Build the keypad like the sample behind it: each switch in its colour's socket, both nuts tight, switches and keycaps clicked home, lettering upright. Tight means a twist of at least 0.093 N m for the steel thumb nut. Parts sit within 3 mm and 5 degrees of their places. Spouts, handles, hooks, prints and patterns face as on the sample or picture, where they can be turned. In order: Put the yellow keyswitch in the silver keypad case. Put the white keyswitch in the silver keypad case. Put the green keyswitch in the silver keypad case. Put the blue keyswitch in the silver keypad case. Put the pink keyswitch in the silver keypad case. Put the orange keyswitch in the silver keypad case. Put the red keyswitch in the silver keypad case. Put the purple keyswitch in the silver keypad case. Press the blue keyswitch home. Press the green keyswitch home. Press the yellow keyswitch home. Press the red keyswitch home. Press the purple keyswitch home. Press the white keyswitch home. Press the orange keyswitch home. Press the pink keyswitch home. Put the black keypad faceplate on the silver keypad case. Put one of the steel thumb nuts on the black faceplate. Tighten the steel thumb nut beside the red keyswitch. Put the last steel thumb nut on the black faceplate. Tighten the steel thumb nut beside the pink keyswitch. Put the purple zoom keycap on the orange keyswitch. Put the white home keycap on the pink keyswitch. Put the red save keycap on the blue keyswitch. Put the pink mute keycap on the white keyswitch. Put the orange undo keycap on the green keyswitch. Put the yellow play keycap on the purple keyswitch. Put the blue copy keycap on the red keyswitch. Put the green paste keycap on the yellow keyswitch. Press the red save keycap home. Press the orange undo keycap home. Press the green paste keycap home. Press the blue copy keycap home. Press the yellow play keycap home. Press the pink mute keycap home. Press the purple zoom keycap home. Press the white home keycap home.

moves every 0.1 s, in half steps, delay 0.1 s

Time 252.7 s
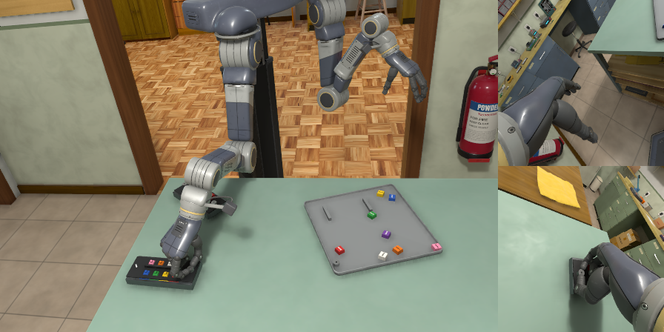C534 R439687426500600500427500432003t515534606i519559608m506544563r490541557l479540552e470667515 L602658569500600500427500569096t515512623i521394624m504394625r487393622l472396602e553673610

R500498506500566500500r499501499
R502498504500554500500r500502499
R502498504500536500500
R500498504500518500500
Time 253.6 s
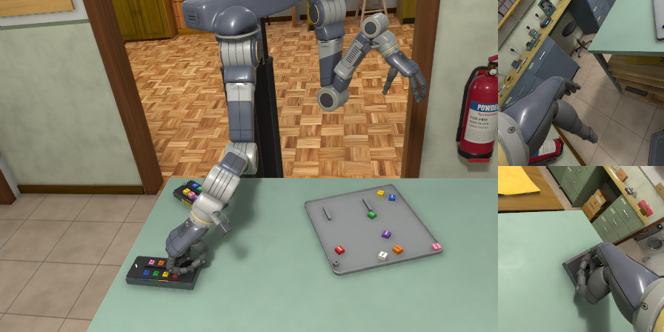C534 R439687426500600500406500467003t514534606i519559608m506545563r490543556l478542551e472664509 L602658569500600500427500568096t515512623i521394624m504394625r487393622l472396602e553673610

R500490506500466500500t500497500i501502499l500499500
R500490504500446500500t499496501i500504500
R500496500500430500500t500496500i500504500
R498498500498424500500t501498500i499504500m500499504r500499504l501500501
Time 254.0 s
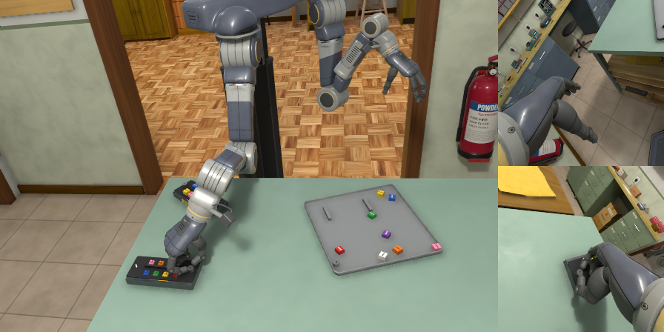C534 R440685426500600501421500439007t514531606i519561608m506545563r490543556l478541551e470667514 L602658569500600500427500568096t515512623i521394624m504394625r487393622l472396602e553673610

R498500500498426498500t503499500m500499506l501499505
R500500500498434500500r500498507l501499504
R500502500498446500500i499500500m500500506
R500504502500468500500t501500500m500500506r500501503l500499504
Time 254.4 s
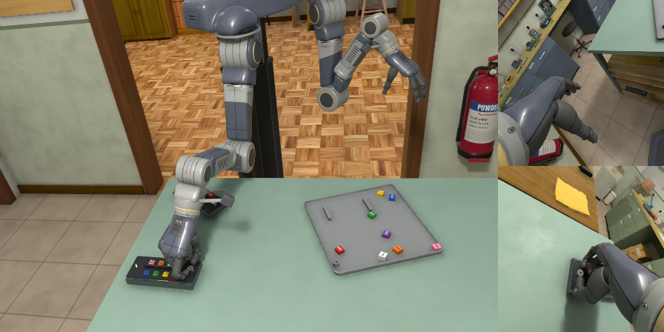C534 R440686426500600500463500407010t516530606i518564608m506544568r490541562l479540555e467668518 L602658569500600500427500569096t515512623i521394624m504394625r487393622l472396602e553673610

R498504502500488500500r500500502
Rr500500502l500500504
Rm500500501r500499502
R500498504
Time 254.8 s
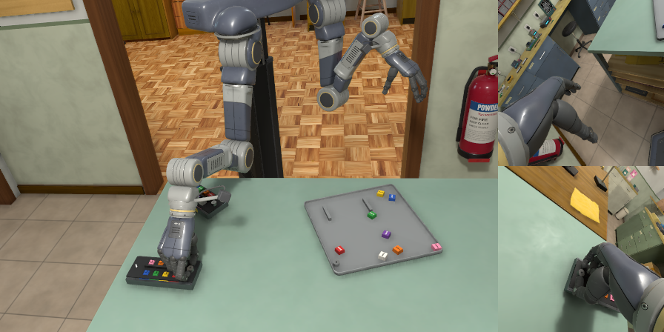C534 R439687426500600500472500404009t517530606i518564608m506544574r490541565l478539559e467668518 L602658569500600500427500569096t515512623i521394624m504394625r487393622l472396602e553673610

Rr500499501
Rt501504500i501495500
Rt501505500
Ri501495500
Ri500495500
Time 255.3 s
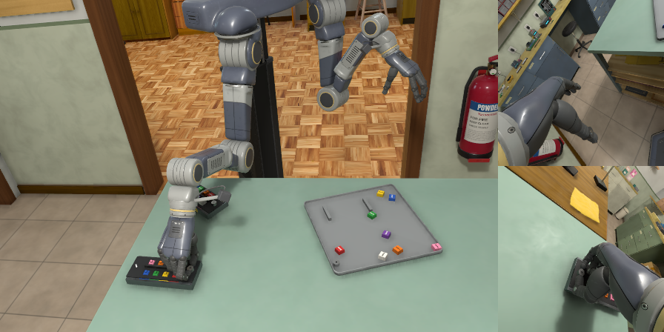C534 R439687426500600500472500404004t518533607i518561608m506544574r490540566l478539560e467668518 L602658569500600500427500569096t515512623i521394624m504394625r487393622l472396602e553673610

Rt500500498i500497498
Rt501507495i502491494m500500498r500501498l501500498
Rt501514492i503485490m500500497r500500497
Rt502516491i504484489m500500497l501500497
Rt502517491i503482489m500500497r500500497
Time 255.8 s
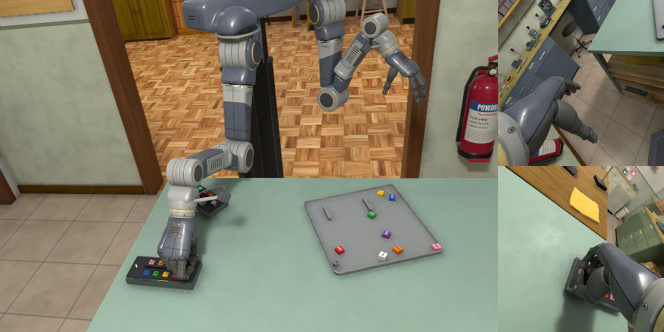C534 R439687426500600500472500404002t518534605i519559608m506544571r490540564l479539557e467668518 L602658569500600500427500569096t515512623i521394624m504394625r487393622l472396602e553673610

R502498502500506500500m500500497r500500497l501500498e494500502
R500498504500516500500t502517491m500500497r500500497l500500498
R500498504500534500500m500500497r500500497l500500498
R500498504500552500500
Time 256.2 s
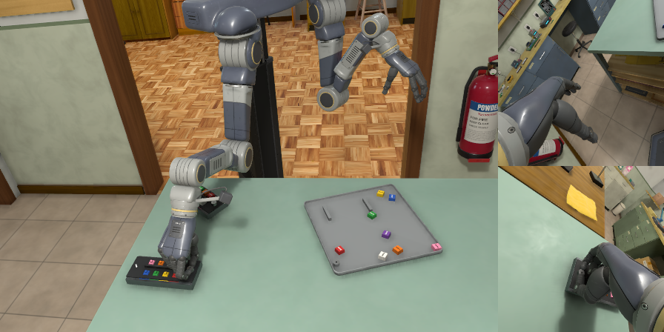C534 R440687426500600500459500409002t516534606i518559609m506544568r490540560l479540555e467668518 L602658569500600500427500568096t515512623i521394624m504394625r487393622l472396602e553673610

R500500504500562500500t504517490m500500497r500501497l500501498
R500500504500566500500
R500500504500566500500i504481487m500500497l500501498
R502500504500560500500
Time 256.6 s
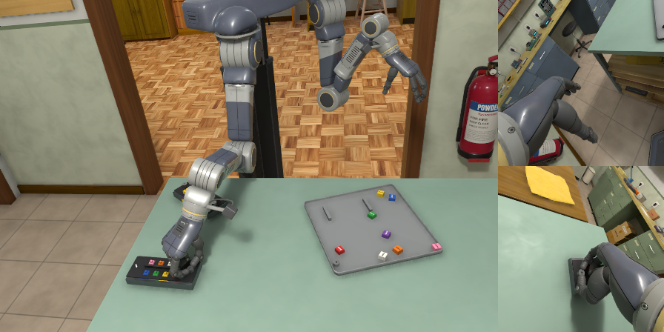C534 R439687426500600500421500438002t514534606i518559608m506544565r491541558l479541553e470667514 L602658569500600500427500569096t515512623i521394624m504394625r487393622l472396602e553673610

R502498502500542500500t507517490i504482488m500501498r499501499l500501498
R502498502500524500500
hold
Rr500501499
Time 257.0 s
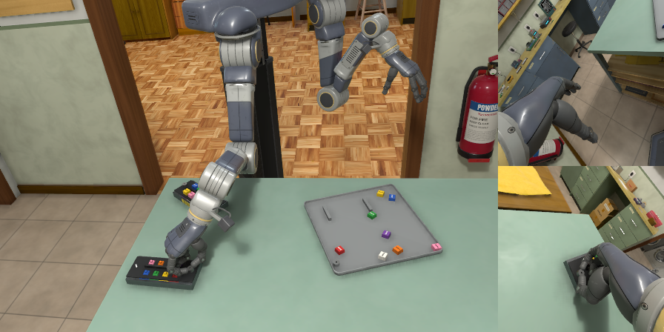C534 R439687426500600500410500456002t513534606i519558608m506545563r490542557l478542551e471665511 L602658569500600500427500569096t515512623i521394624m504394625r487393622l472396602e553673610

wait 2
R502496502t505509496i502490495
R502494502500498500500t499500500i500499500
R502492502500482500500t500498500i500501500
R502490502500464500500t499496500i499503500
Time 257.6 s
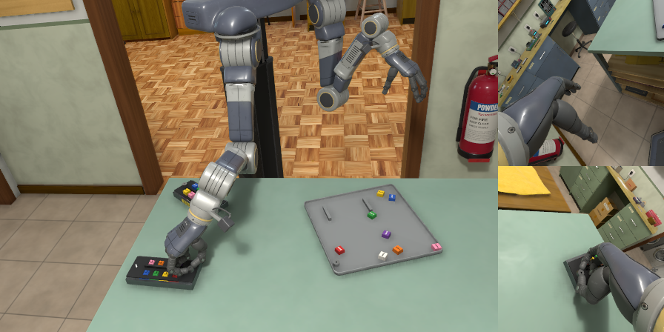C534 R440686426500600500411500454002t513534606i519559609m506545563r490542556l478542551e471665511 L602658569500600500427500569096t515512623i521394624m504394625r487393622l472396602e553673610

R500494502500446500500t499495501i499504500
R498496502500430500500t500497500i500504499
R498498502498424500500t501498500i499504499m500499504r500500503l500500502
R498498502498426500500t503499500m500499506r500499504l500499503e477504518
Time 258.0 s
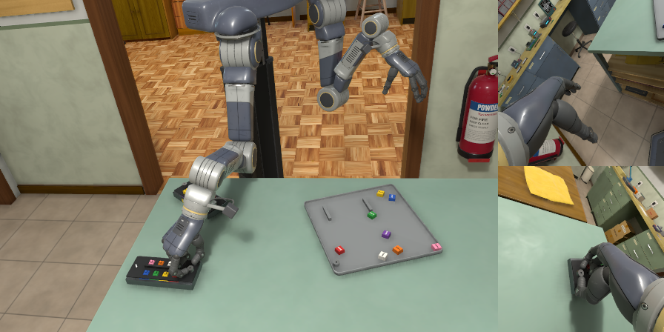C534 R440685426500600501440500420009t513530606i519563608m506545563r490542556l478542551e469668517 L602658569500600500427500568096t515512623i521394624m504394625r487393622l472396602e553673610

R498500502500434500500t504499500m500500507r500498507l501498506
R498502500500446500500m500500506l500499504
R498504502498468500500t502500500i500499500m500500505r500500504
R500504504498488500500m500500504r500500502l500500502
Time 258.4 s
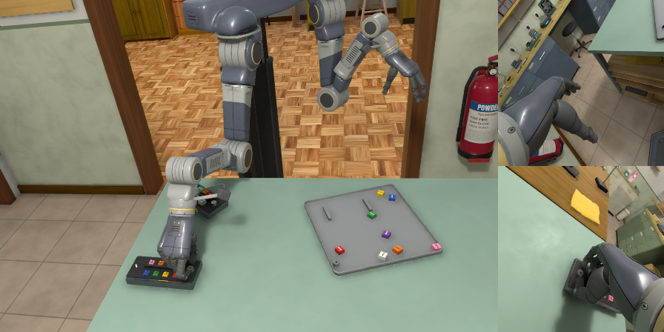C534 R439686426500600500481500402010t516529606i518565608m506544571r490540563l478540556e465667518 L602658569500600500427500569096t515512623i521394624m504394625r487393622l472396602e553673610

R502502504r500500502
R500500502r500500502
Rl500500501
Rr500500501
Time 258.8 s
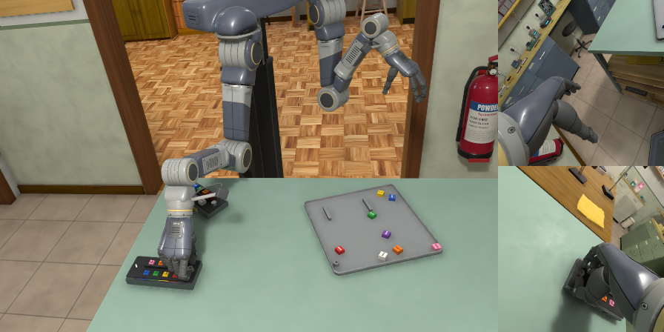C534 R439687426500600500484500401010t517529606i518564608m506544574r490541566l478540558e465667518 L602658569500600500427500569096t515512623i521394624m504394625r487393622l472396602e553673610

Rt500504500i500495500l501499502
Rt500505500
Ri501495500
Ri501494500
Rt501500499i501497498
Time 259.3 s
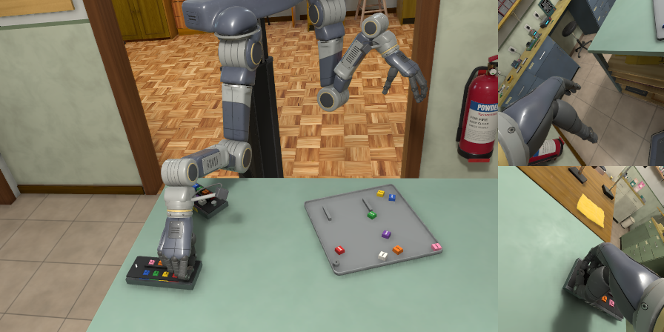C534 R439687426500600500483500401003t517533607i518559609m506544574r490540566l479539560e465667518 L602658569500600500427500569096t515512623i521394624m504394625r487393622l472396602e553673610

Rt502507495i502491494m500500498r500500498l500500498
Rt502514492i503486490m500500497r500500497
Rt502516491i503484490m500500497l501500497
Rt502518491i503483490m500500497r500500497l501501497
R500498504500504500500i504482489m500500497r500500497
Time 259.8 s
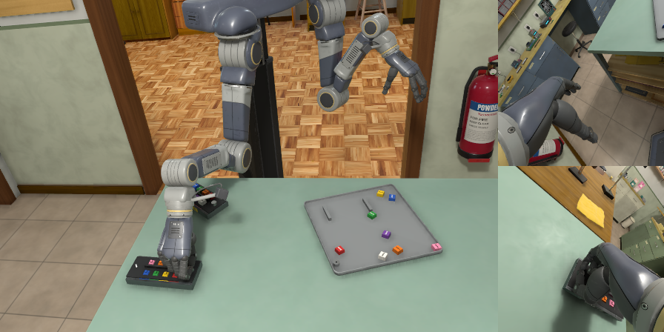C534 R439687426500600500484500401003t517534606i518559608m506544570r490540563l479539557e465667518 L602658569500600500427500569096t515512623i521394624m504394625r487393622l472396602e553673610

R500498504500512500500m500500497r500500497l500500498
R500500504500528500500m500500497r500500497l500500498
R500500504500542500500
R500500504500548500500t504517489m500500497r500501497l500501498
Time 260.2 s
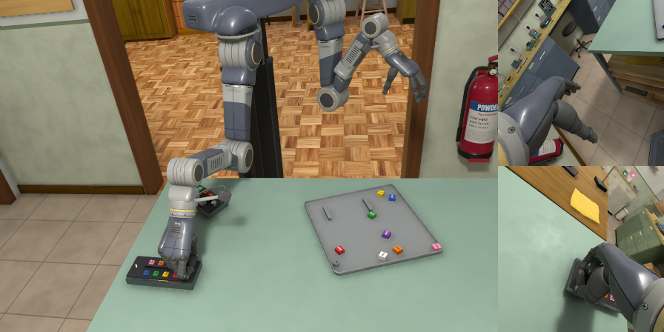C534 R440687426500600500465500406002t515534606i518559608m507544567r490540560l479540554e467668518 L602658569500600500427500568096t515512623i521394624m504394625r487393622l472396602e553673610

R500500504500548500500
R500500504500534500500m500500497l500501498
R500500504500520500500m500501498r499501498
hold
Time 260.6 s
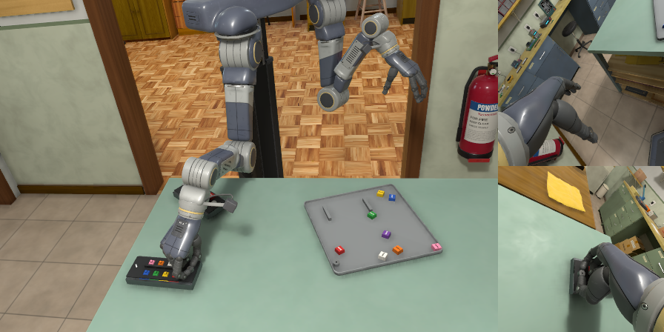C534 R440687426500600500442499418003t513534606i518559608m507544564r490541557l479541552e469668517 L602658569500600500427500569096t515512623i521394624m504394625r487393622l472396602e553673610

R498500504500504498500
Rt508518489r500502499l500501499
hold
R498498504t507514493i503486492r500501500
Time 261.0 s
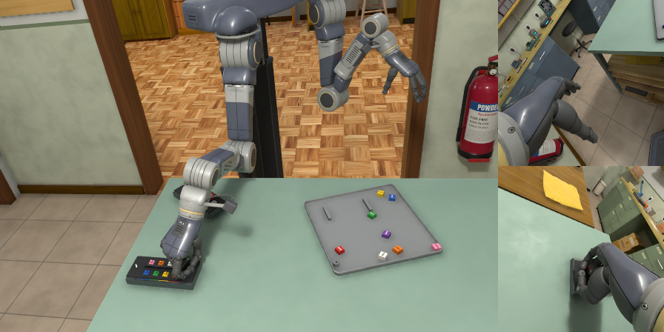C534 R440687426500600499441500419003t513534606i519559608m506545563r490543556l478542551e469668517 L602658569500600500427500569096t515512623i521394624m504394625r487393622l472396602e553673610

R498490504t503505498i501495498r500499500l500499500
R500478506t500499500i500501500l500499501
R508458505t499497500i500502499r500499500
R516446505t499496500i500503499
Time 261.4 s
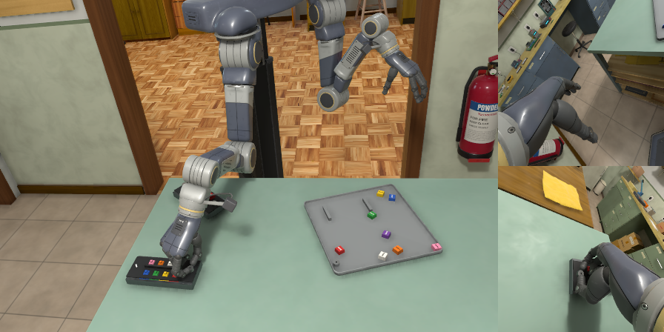C534 R440682426500600499441500419004t513534606i518559608m506545563r490542556l478541551e469667516 L602658569500600500427500569096t515512623i521394624m504394625r487393622l472396602e553673610

R526462504t501496500i499506500m500499504r500498503l501500502
R532480502t503497500m500500506r500499506l501499505
R526492500t504499500m500500506r500499505
R514498501i500500499m500500506l500499502
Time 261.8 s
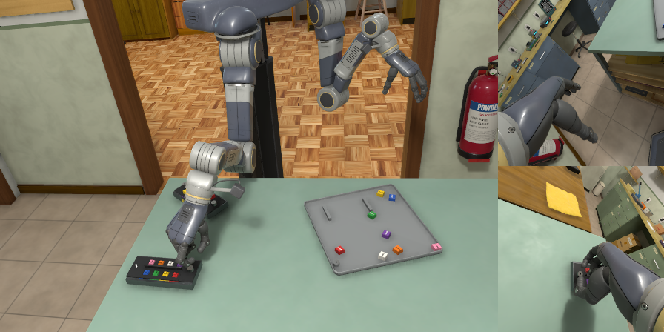C534 R447677426500600499441500420010t516530606i517565608m506545569r490540562l478540556e470667514 L602658569500600500427500569096t515512623i521394624m504394625r487393622l472396602e553673610

R506500504t502500500m500499505r500500502l500500502
Rm500499504r500500502
Rr500500502
Rr500500502l500500502
Rr500500502
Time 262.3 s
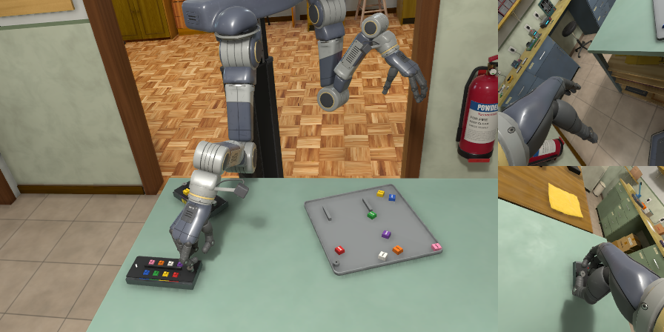C534 R447677426500600500441500419009t517530606i518564608m507543574r490540564l478540558e470667514 L602658569500600500427500569096t515512623i521394624m504394625r487393622l472396602e553673610

Rt501497504i499504506
Rt500486514i497517515l501500501
Rt501475518i497531517
Rt499466513i499535509r500500501l501499501
Rt499471504
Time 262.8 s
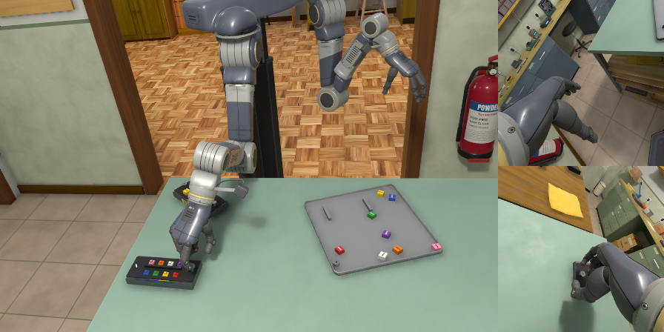C534 R447677426500600500441500419040t518511623i514589625m507543574r490540565l479540559e470667514 L602658569500600500427500569096t515512623i521394624m504394625r487393622l472396602e553673610

Rt497483498i501510498
Rt498493498
hold
hold
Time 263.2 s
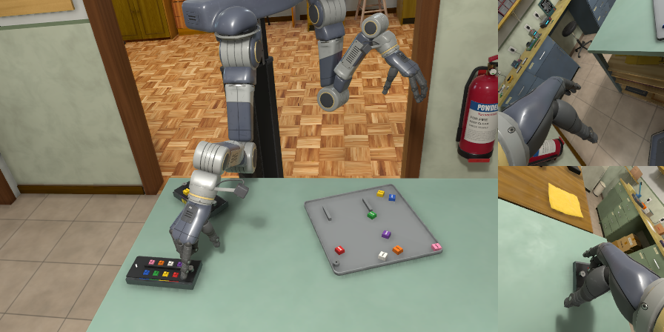C534 R447677426500600500441500419070t515488623i515603624m507543574r490540566l479539560e470667514 L602658569500600500427500569096t515512623i521394624m504394625r487393622l472396602e553673610

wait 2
R506494502500498500500t500506502i500497501
R514490503500496500500t500516502i500489501
R530484504500492500500t500516501i500488501
R546482505500488500500i500490500e500500500
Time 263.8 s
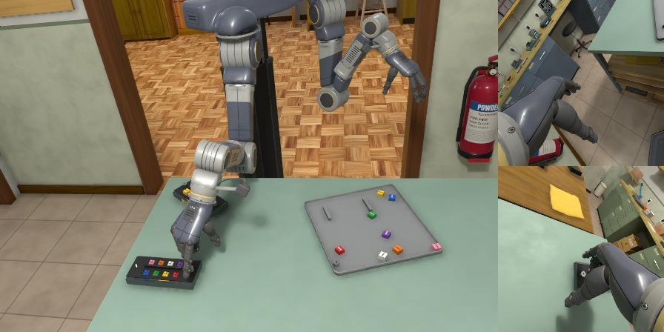C534 R451676426500600500443500418052t515501625i515593626m507543574r490540566l479539560e471667514 L602658569500600500427500569096t515512623i521394624m504394625r487393622l472396602e553673610

R554488504500486500500t500507499i500491499
R557496506500484500500t500512500i500490500
R560498504500484500500t500513500i500489500
R558498504500484500500t500512500i500488500
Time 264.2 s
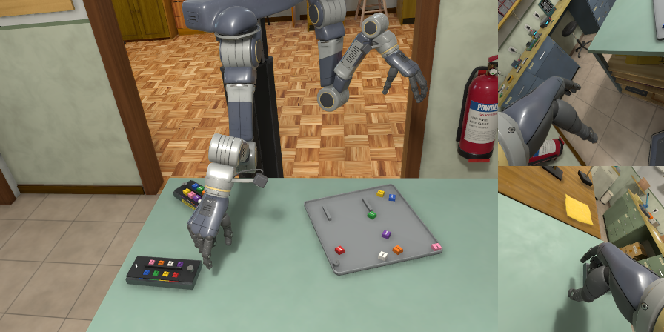C534 R462674427500600500452500412037t515511625i515583626m507543574r490540566l479539560e472667515 L602658569500600500427500569096t515512623i521394624m504394625r487393622l472396602e553673610

R559498506500484500500t500509500i500488500
R559498506500484500500t500508500i500487500
R558498504500484500500t500509500i500494500
R558498504500484500500t500503500i500495500
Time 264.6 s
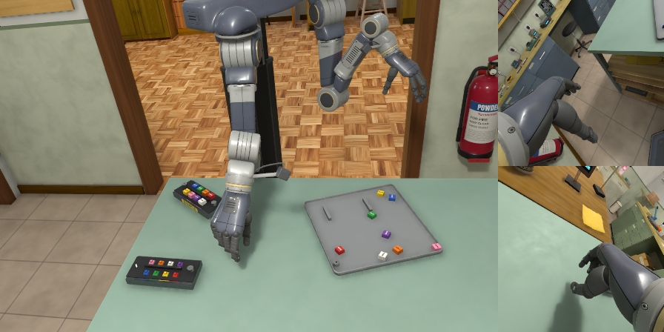C534 R475674428500600500463500407018t515523625i515568626m507543574r490540566l479539560e474668515 L602658569500600500427500569096t515512623i521394624m504394625r487393622l472396602e553673610

R558498504500484498500t500504500
R556498504500484498500t500503499i500494499l500500499
R558498504500484500500t501511497i502488497m500500498r500500497l500500498
R559498506500484500500t500501500i499500500m500500501r499500500l500500499
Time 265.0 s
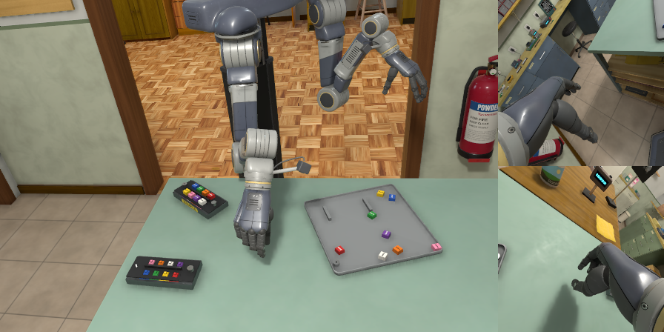C534 R488674428500600500475500403010t515528624i515563625m507543574r490540566l479539560e476667515 L602658569500600500427500569096t515512623i521394624m504394625r487393622l472396602e553673610

R559498506500484500500i499504501r500500501
R558498504498484500500r500500501l500500501
R556498504498484500500
R556498504500486498500i500501500
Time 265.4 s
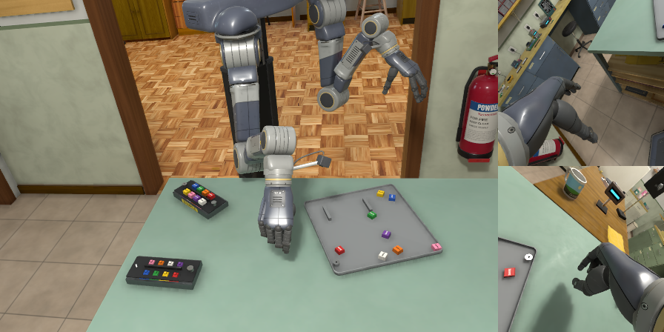C534 R501674429500600500487500401010t515529624i515564626m507544575r490540566l479539559e478667514 L602658569500600500427500569096t515512623i521394624m504394625r487393622l472396602e553673610

R558498504500486498500
R558498504500484500500
R558500504500484500500e505492486
R556506504500484500500
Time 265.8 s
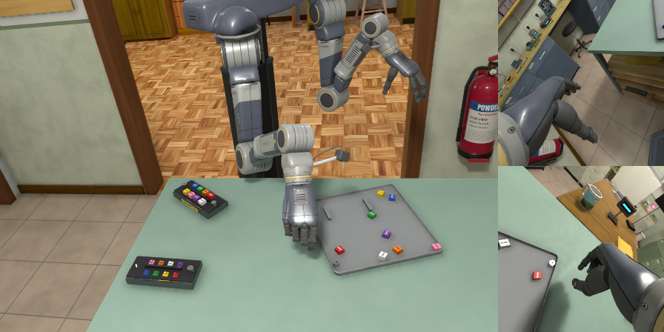C534 R514674430500600500499500400011t515528624i515565626m507544575r490540566l479539559e480666511 L602658569500600500427500569096t515512623i521394624m504394625r487393622l472396602e553673610

R546522505500486500500
R536536506500490498500
R520534505
R506522502500498500500
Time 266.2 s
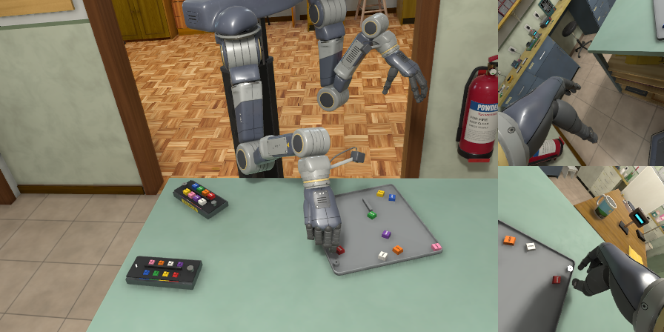C534 R524680430500600500508500400011t515528624i515565626m507544575r490540566l479539559e481666513 L602658569500600500427500569096t515512623i521394624m504394625r487393622l472396602e553673610

R500510502
R498502502
hold
hold
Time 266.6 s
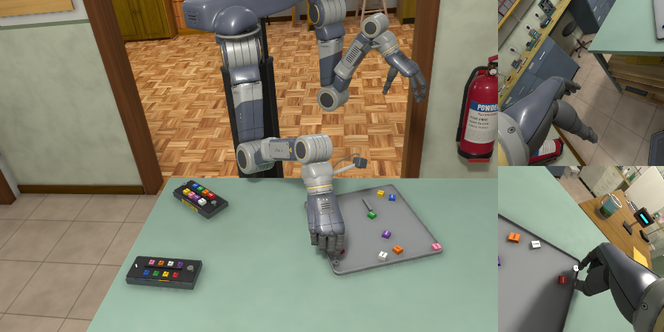C534 R524682430500600500509500400011t515528624i515565626m507544575r490540566l479539559e481667513 L602658569500600500427500569096t515512623i521394624m504394625r487393622l472396602e553673610

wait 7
R500502502
R500504500
R500510502
R498514502
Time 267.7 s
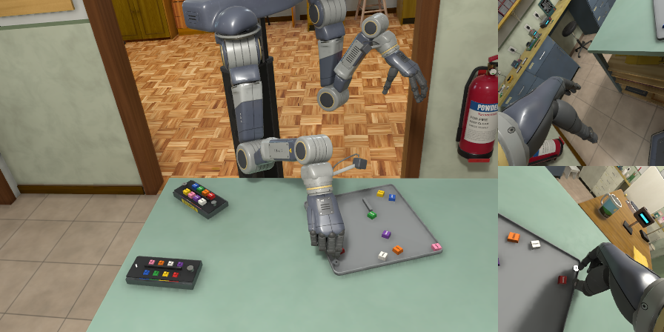C534 R524683430500600500509500400011t515528624i515565626m507544575r490540566l479539559e481667514 L602658569500600500427500569096t515512623i521394624m504394625r487393622l472396602e553673610

R498512502
R498506502
R500502506
R499502512
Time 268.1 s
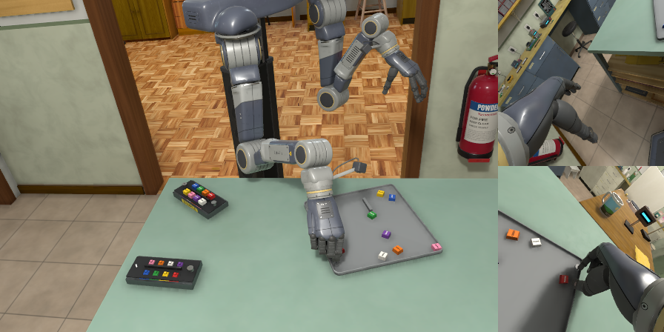C534 R524685430500600500509500400011t515528624i515565626m507544575r490540566l479539559e481667515 L602658569500600500427500569096t515512623i521394624m504394625r487393622l472396602e553673610

R499502516
R497502518500500500500
R497502518
R499502514
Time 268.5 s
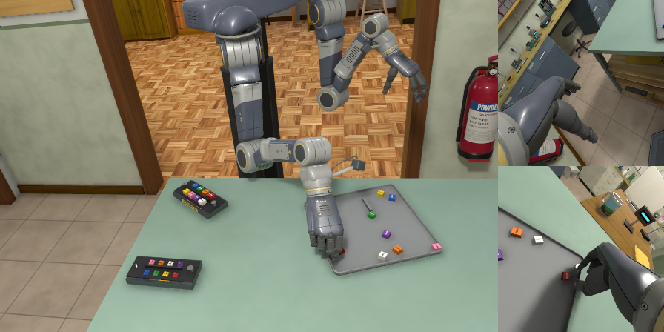C534 R524685433500600500509500400011t515528624i515565626m507544575r490540566l479539559e481668518 L602658569500600500427500569096t515512623i521394624m504394625r487393622l472396602e553673610

R499500508
R498498504
R500492502
R500484502
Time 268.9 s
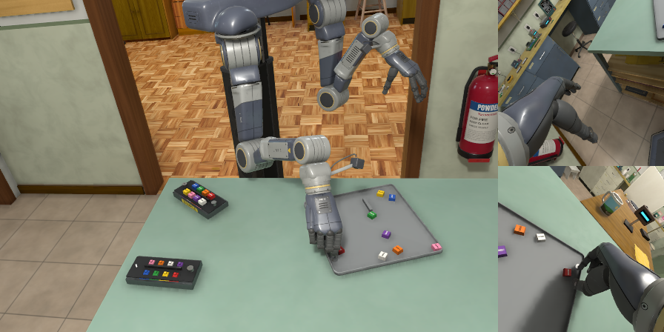C534 R524685434500600500509500400011t515528624i515565626m507544575r490540566l479539559e481669518 L602658569500600500427500569096t515512623i521394624m504394625r487393622l472396602e553673610

R500480502
R498484502
hold
hold
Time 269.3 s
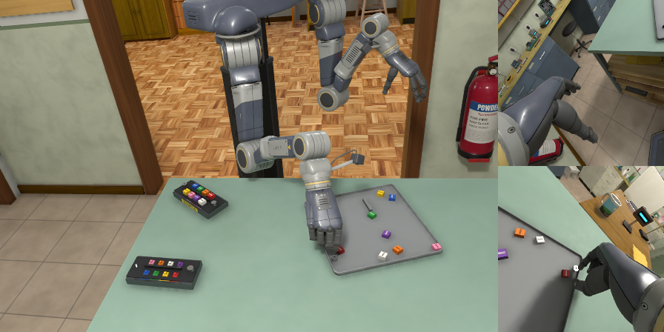C534 R524682434500600500509500400011t515528624i515565626m507544575r490540566l479539559e481668517 L602658569500600500427500569096t515512623i521394624m504394625r487393622l472396602e553673610

hold
R500492500
R500486500
R500478496
R501472488
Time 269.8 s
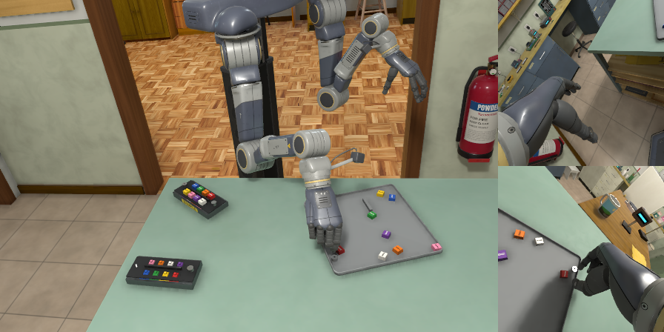C534 R524680434500600500509500400011t515528624i515565626m507544575r490540566l479539559e481667515 L602658569500600500427500569096t515512623i521394624m504394625r487393622l472396602e553673610

R503480482
R503492480
R501498486
R499498492
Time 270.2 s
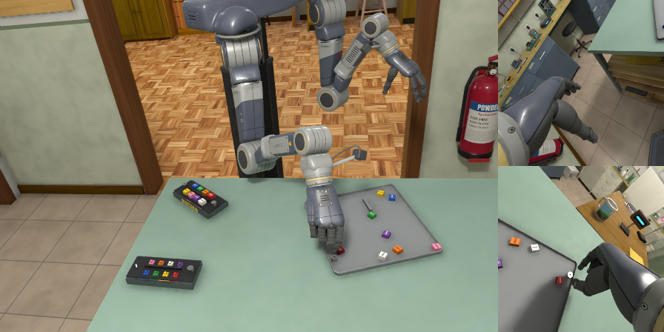C534 R525677430500600500509500400011t515528624i515565626m507544575r490540566l479539559e482665510 L602658569500600500427500569096t515512623i521394624m504394625r487393622l472396602e553673610

R500498498
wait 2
Rt500499500i500502500
Rt499490502i499512502
Rt499476502i499526502
